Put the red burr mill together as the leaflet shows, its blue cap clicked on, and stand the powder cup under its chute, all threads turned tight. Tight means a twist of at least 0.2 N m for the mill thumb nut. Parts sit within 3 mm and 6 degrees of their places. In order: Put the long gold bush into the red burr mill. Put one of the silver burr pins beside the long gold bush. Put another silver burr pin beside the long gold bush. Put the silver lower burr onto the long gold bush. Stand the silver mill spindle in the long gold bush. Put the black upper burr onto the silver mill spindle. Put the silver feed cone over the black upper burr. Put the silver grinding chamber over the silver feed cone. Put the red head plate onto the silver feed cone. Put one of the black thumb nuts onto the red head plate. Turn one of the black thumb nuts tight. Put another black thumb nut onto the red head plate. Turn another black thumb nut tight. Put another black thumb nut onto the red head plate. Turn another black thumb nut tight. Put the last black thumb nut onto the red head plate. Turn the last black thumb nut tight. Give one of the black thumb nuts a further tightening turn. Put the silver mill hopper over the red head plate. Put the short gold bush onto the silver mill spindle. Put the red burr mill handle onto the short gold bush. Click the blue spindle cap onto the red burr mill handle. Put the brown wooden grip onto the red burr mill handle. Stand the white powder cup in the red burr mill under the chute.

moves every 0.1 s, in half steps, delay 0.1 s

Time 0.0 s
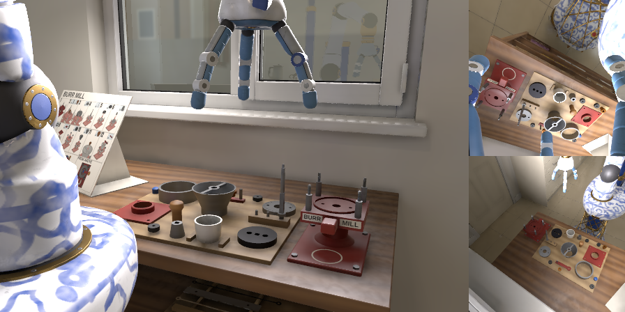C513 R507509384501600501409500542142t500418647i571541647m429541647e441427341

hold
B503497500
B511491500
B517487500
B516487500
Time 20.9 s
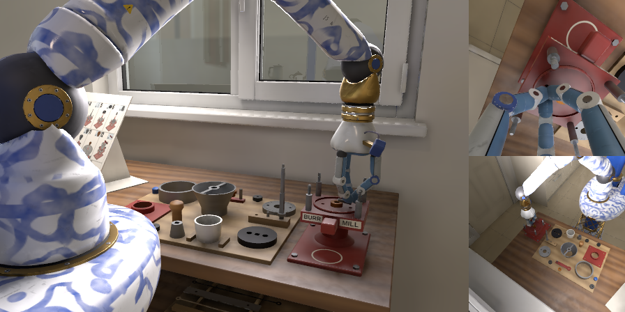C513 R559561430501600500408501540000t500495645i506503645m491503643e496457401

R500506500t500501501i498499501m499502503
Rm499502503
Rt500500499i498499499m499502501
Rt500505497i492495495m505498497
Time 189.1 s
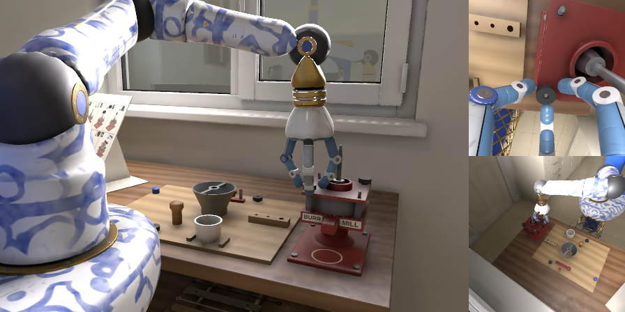C513 R538553427507600503586496449033t500475646i521512646m479512646e454474436

R500500500492384497500e503472486
R500500500492382497500
R500498500492384499500e509468481
R500498500492382499500
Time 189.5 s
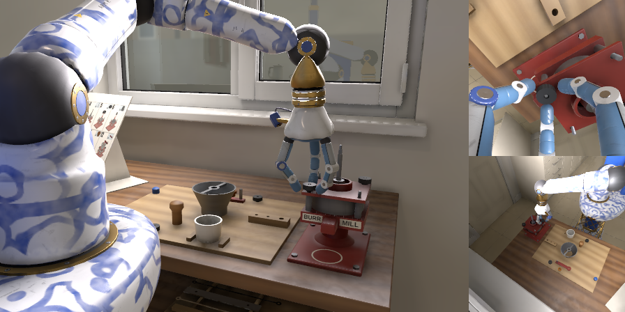C513 R538553427507600503594492533033t500475646i521512646m479512646e456467432

R500500500492384497500e510468477
R500500500494384496500e510470477
R500498500494382496500
R500498500492384497500e512466473
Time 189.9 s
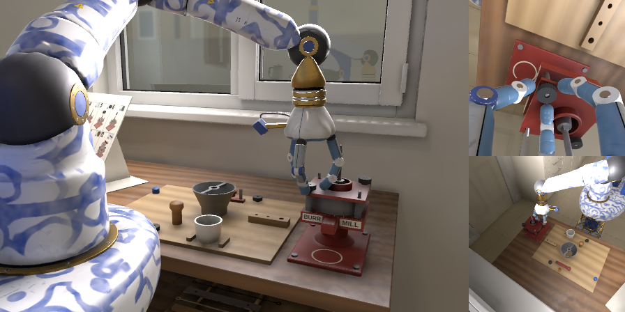C513 R538553427507600504534494594033t500475646i521512646m479512646e458460426

R500498500492382497500
R500500500492384497500e516472473
R500500498492382501500
R500500500492390505500t500502500i498499500m502499500e524482476
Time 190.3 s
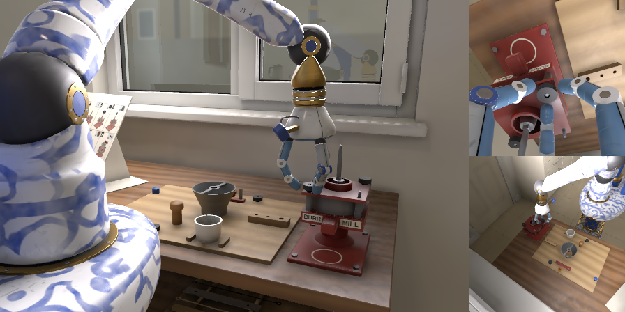C513 R538553427506600503449501586033t500475646i521512646m479512646e462453420

R502500500494430506500t500504500i496498500m504498500
R502500502495476508500
R500500500t500504500i496498500m504498500
Rt500504500i496498500m504497500
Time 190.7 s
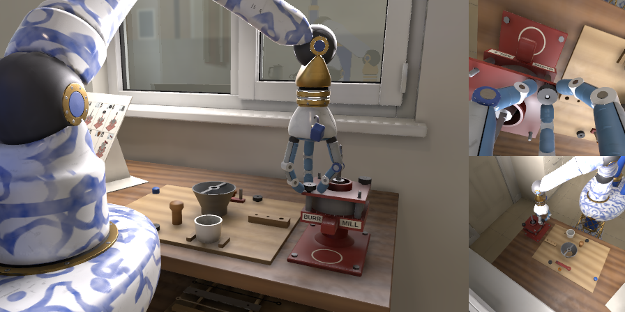C513 R538553427501600500418500558026t500479646i518510646m482511646e466454419

Rt500501500i498499499m501499499
R500500500t500505498i492495496m508495496
Rt500509495i486492492m514492492
R500500500500508500500
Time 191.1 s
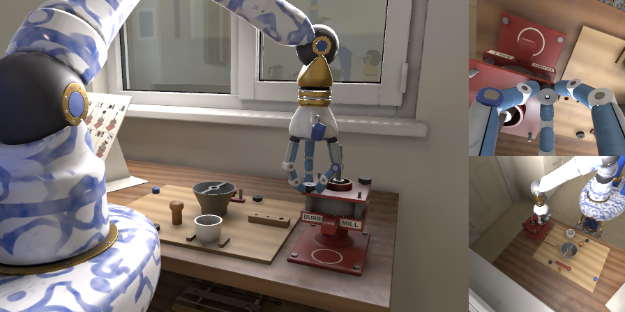C513 R538553427501600500419500559020t500482645i516509646m484509646e466454419

R500500500500550500500t500509496i486492493
R500498500500594500500t500509496i485492492m514492492e486522525
R500498500500614500500t500510495i483492491m516491491
R500498500500620500500t500512494i481491489m518490490e482534531
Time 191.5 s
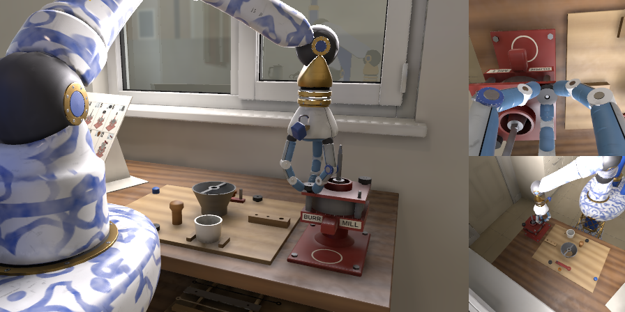C513 R538553427500600500464500593019t500482645i516508646m485509645e464457423

R500498500500620500500t500514492i479489487m519489488
R500498502500620500500t500514493e484536529
R500498500500620500500i480489488
R500498500500620500500e488536527
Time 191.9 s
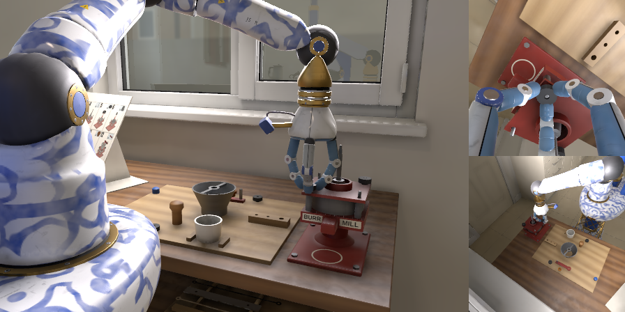C513 R538554427500600500551500586019t500482645i515508645m485508645e460465429

R502498500500618500500
R500498500500618500500e492534521
R500498500500618500500
R500498500500620500500e493534519
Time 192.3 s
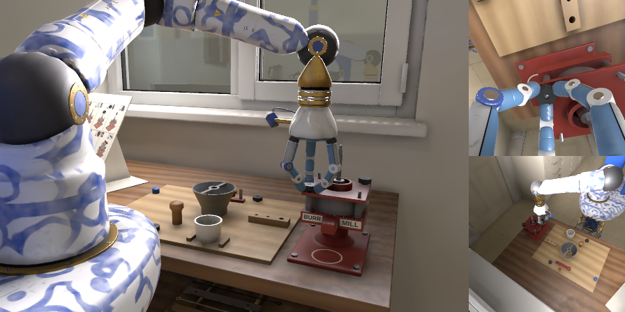C513 R538554427500600500599500515019t500482645i515508645m485508645e459472434

R500498500500620500500
R500498500500620498500e493532515
R500498500500618498500
R500498500500618500500e497532512
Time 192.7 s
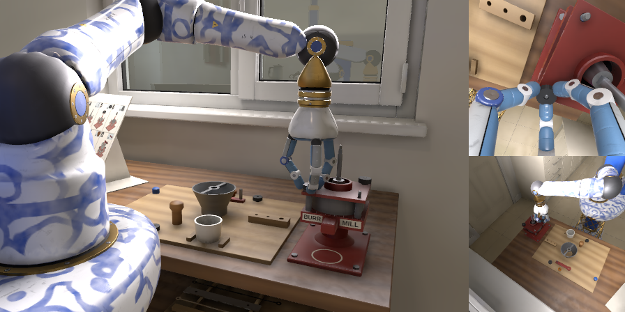C513 R538554427501600500573500432019t500482645i514508645m484508645e457479437

R500498500500620500500
R500498500500618500500e499528510
R500498500500620500500
R500498500500622500500e501526508
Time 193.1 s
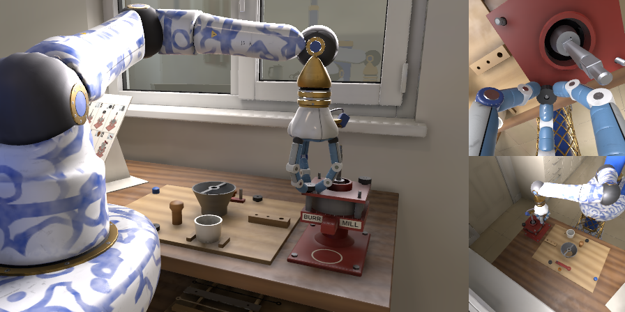C513 R538554427500600500492500400019t500483645i515509645m484508645e457486439

R500498500500618500500e499528508
R500498500500618500500
R500498502500620500500e500524506
R500498500500620500500t500511495i485492492m515492492
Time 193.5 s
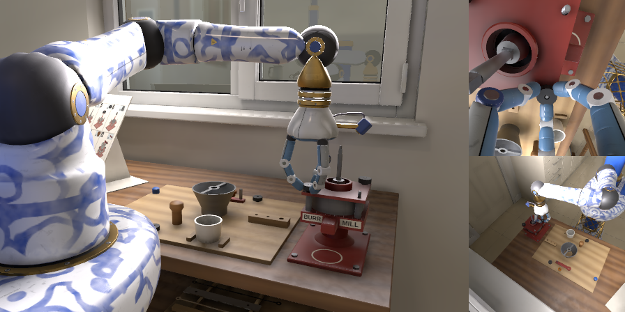C513 R537554427500600501417500444019t500483645i515509645m485509645e457491441

R500498500500620500500t500504499i495497498m505497498e504520504
R502498500500612500500t500499500i500501500m499500500e498528506
R500498500502570496500t500499500i501501500m499500500
R500498500503518492500t500498499i501501499m498500499
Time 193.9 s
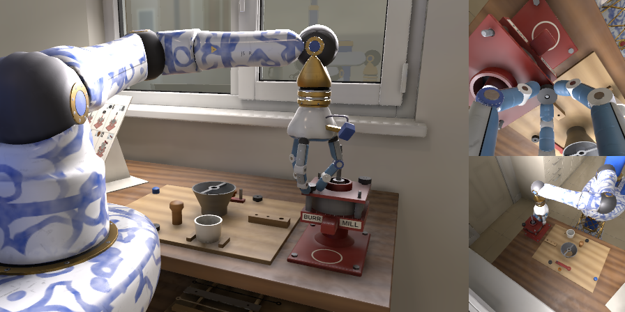C513 R538554427502600501401502514023t500481646i518510646m483510646e457496442

R498498500501454492500t500498499i501501499m498500499e484496501
R500498500499406492500t500497499m498501499
R500500500496386494500t500499500e490488499
R500500500494384494500
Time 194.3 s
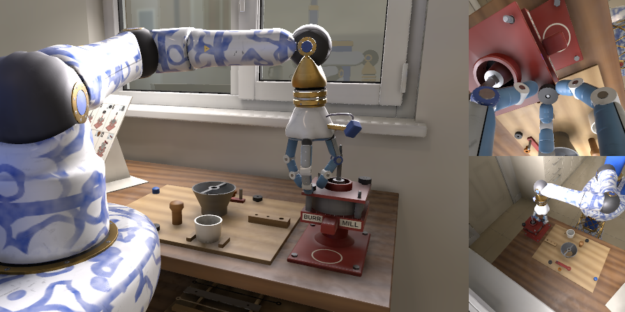C513 R538553427506600503408507460027t500479645i518511646m481510645e454494442

R500500500494382496500e498482496
R500498498492382497500t500498501i502501500m499501501e498484496
R500498498492382497500i502501501
R498500500492384497500t500497501i502501501m498501501e498482496
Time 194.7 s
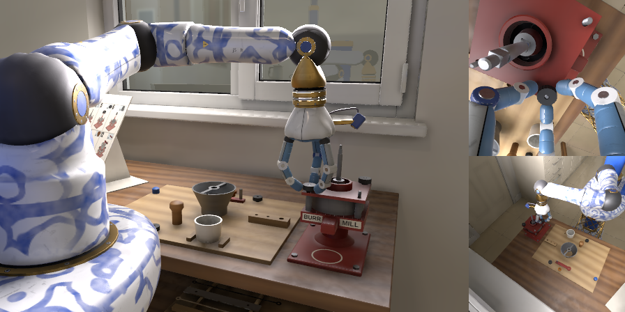C513 R538553427507600503473505404029t500478645i520511646m480511646e453489441

R500500500492382497500t500498501i502501501
R500500500494382496500m499501501e500484496
R500498500494384498500m499501501
R500498500492382497500t500499500e501476492
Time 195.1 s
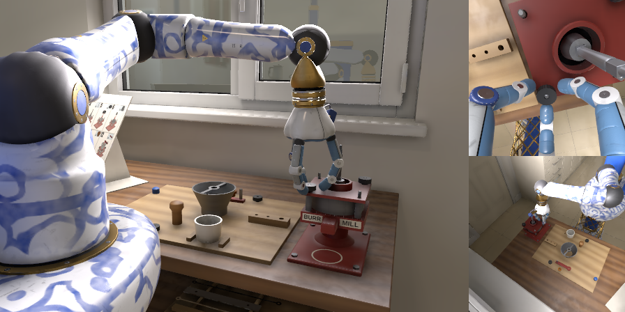C513 R538553427507600503557499418033t500476646i521512647m479512647e453485440

R500500500492382497500
R500500500492382497500e501476492
R500500500492382497500
R500500500494384496500e503476490
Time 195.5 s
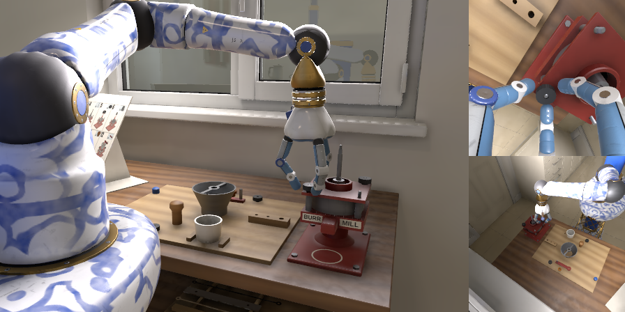C513 R538553427507600503599493493034t500475646i521512647m478512647e454479438

R500498500492384499500
R500498500492384497500e505474488
R500498500492384497500
R500500500492384497500e505468484
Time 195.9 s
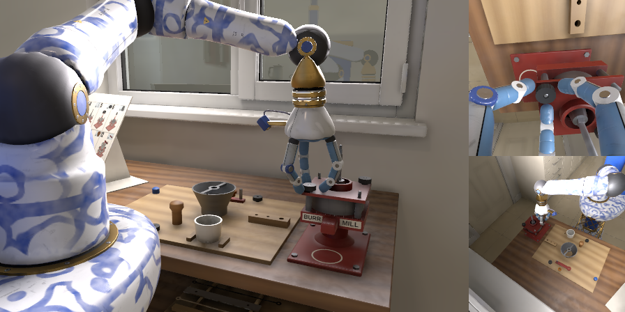C513 R538553427507600503569493572034t500475646i521512647m478512647e454473435

R500500498492384497500e507470483
R500500498492384497500
R500498500492384497500e508468479
R500498500492384499500e511472481
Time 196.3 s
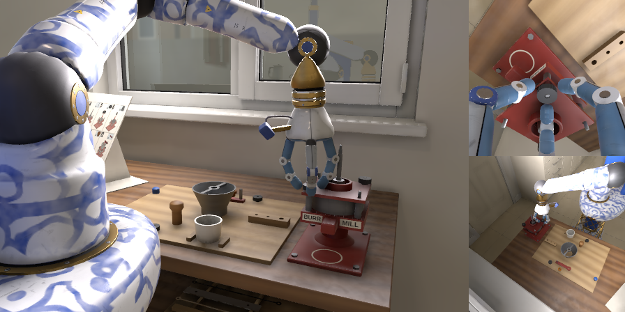C513 R538553427507600503489498599034t500475646i521512647m478512647e456466431

R500500500492382501500
R500500500492392505500t500502500i498499500m503498500e520474478
R500500502494432506500t500504500i496498500m505497500
R500500502497476508500t500504500
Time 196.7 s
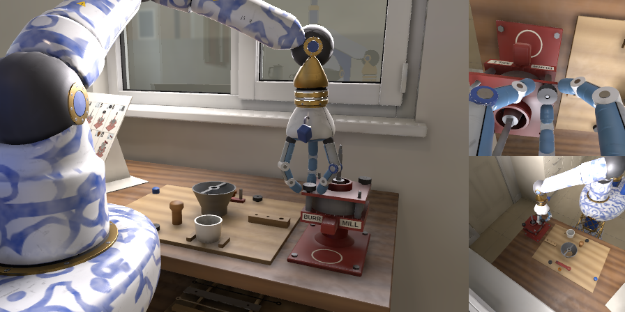C513 R538553427503600502426501567030t500477646i520511647m480511647e460461427

R500500500t500504500i496498500m505497500
R502500498498500502500t500504500i496498500
Rt500501500i498499499m502499499
Rt500505497i491495495m509495495
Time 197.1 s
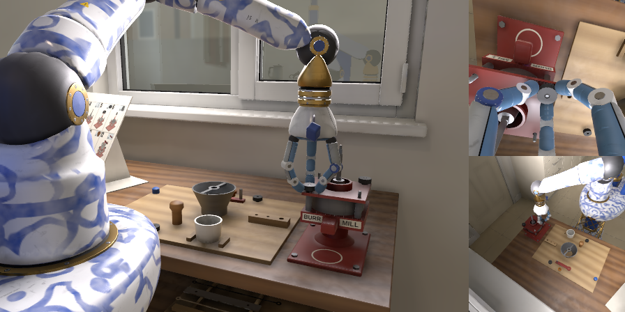C513 R538553427500600500424500565023t500480647i517510647m484509647e462462427

R500502500500508500500t500511494i484490490m516491490
R500500500500542500500t500518490i477486484m524486484e495514512
R500500500500578500500t500519490i475485483m525486483
R500500500500596500500e490528521
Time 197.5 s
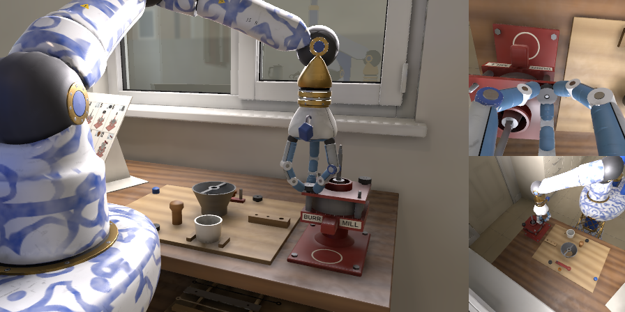C513 R538554427500600500447500585018t500482645i516507645m487509645e461464429

R500498498500600500500i474488484m523485484
R500498500500600500500e489532519
R500498500500600500500
R500500500500602500500e491532519
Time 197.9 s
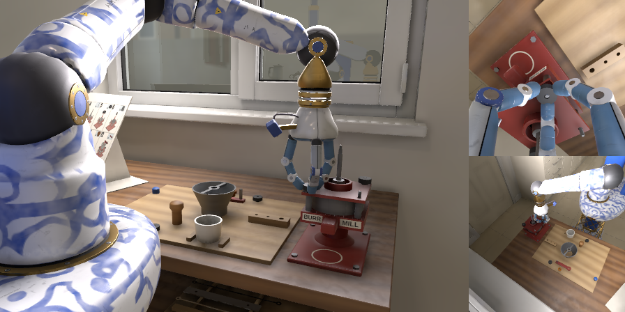C513 R538554427500600500519500598018t500482645i516507645m487509645e459471433

R500500500500600500500
R498500500500600500500e495526514
R500498500500600500500
R500500500500600500500e495528512
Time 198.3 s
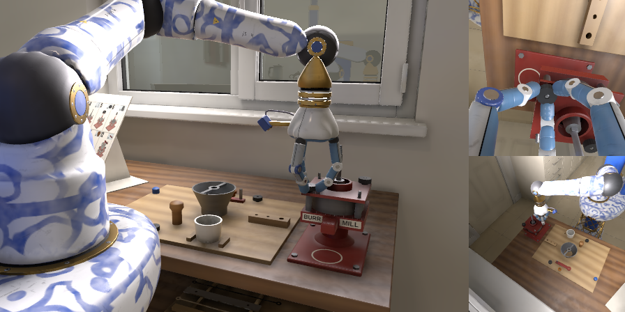C513 R538554427500600500581500558018t500482645i515508645m486508645e458477436

R500500500502600500500i474489484m523484483
R500498502502600500500e497526510
R500500502500600500500
R500500502500600500500e497528510
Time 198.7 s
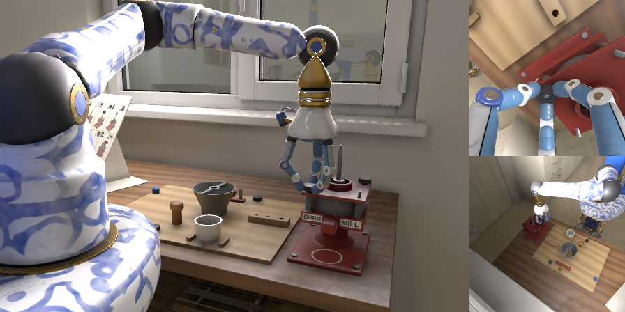C513 R538554427500600500599500487018t500482645i514508645m485508645e457482438

R500498500500600500500
R500498500500600500500e500520506
R500500502500596500500
R500500502500574500500e498520506
